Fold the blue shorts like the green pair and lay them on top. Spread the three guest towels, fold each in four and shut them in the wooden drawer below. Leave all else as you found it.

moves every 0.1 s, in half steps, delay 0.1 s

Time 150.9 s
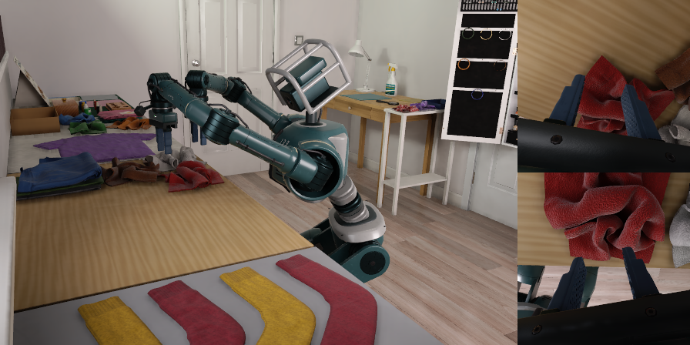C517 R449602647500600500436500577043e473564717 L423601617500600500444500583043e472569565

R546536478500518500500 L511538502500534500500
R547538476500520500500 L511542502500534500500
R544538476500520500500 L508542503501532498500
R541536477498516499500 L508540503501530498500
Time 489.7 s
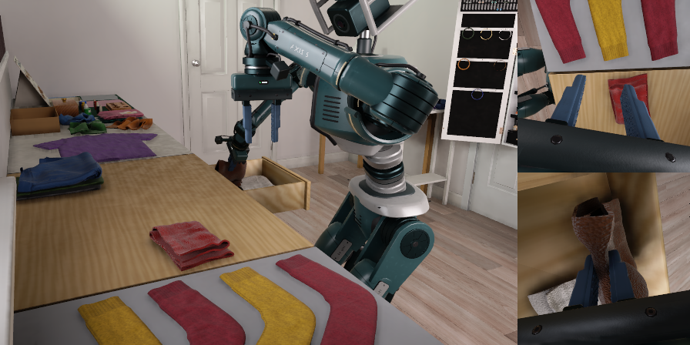C517 R469641702469583545469446578013e539546702 L499556477500600500401500483041e557531438

R506506487
R501502496
hold
hold
hold
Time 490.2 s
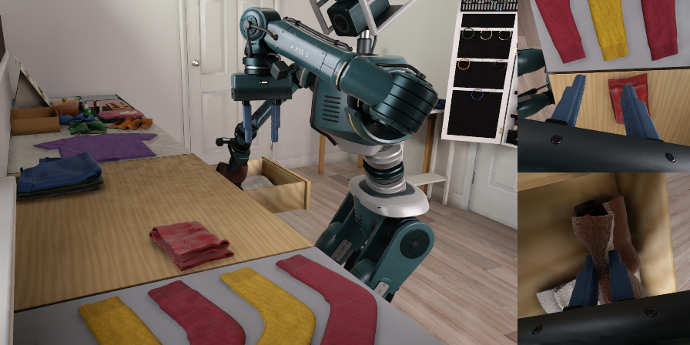C517 R470642700469584545469446578013e538547702 L499556477500600500401500483041e557531438

hold
R504502491500500500500
R510504481497500501500
R511506476
R511506476497500498500
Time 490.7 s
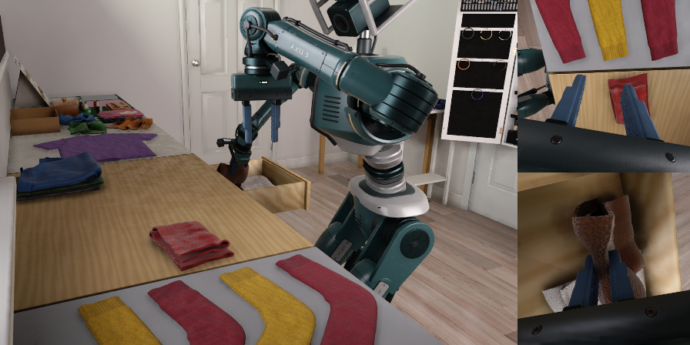C517 R471643697468584544469447579013e538547702 L499556477500600500401500483041e557531438

R508508477496498499500
R507508478
R506508480496500499500
R503510481494500498500
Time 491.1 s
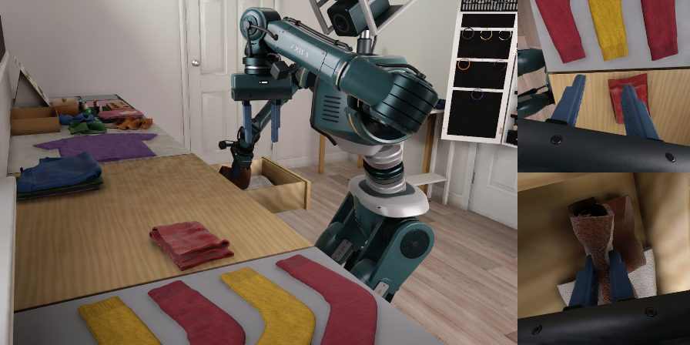C517 R473645692468585542468449580013e537548702 L499556477500600500401500483041e557531438

R502512479491498499500
R502514479491498499500
R502516479489498498500
R502520479487498498500
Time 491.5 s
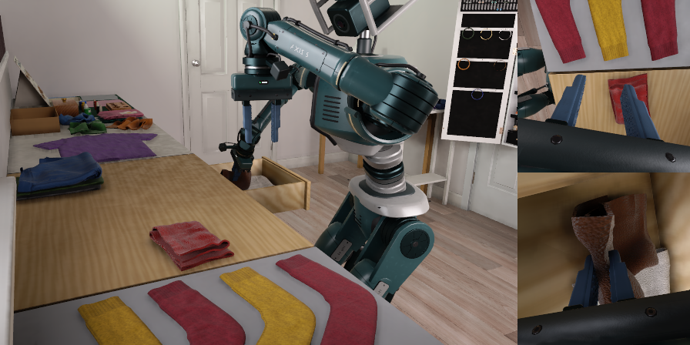C517 R473647688469588536467455583013e536549702 L499556477500600500401500483041e557531438

R500520481487498498500
R499520480488500500500
R498520482488498500500
R499520483487498498500
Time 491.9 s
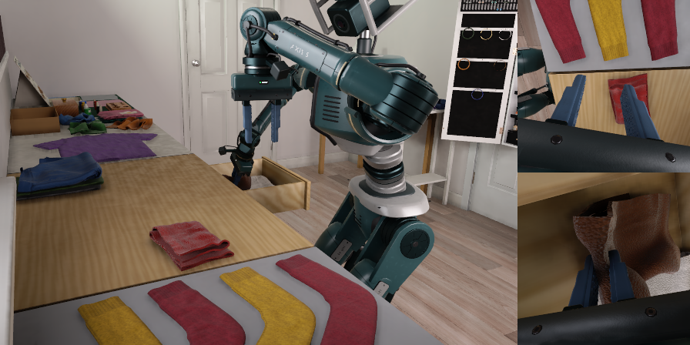C517 R473652683470591527466463586013e535550701 L499556477500600500401500483041e557531438

R499520483487498498500
R497518483488498500500
R498518484487498498500
R500518486487498498500
